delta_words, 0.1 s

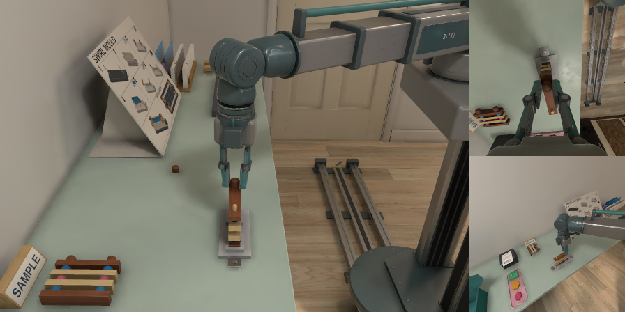R 5 446 680, 0 100 0, 99 0 -14, 20. Camera 554, 0 50 86, 100 -1 0

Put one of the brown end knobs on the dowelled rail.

R right 0 open 7
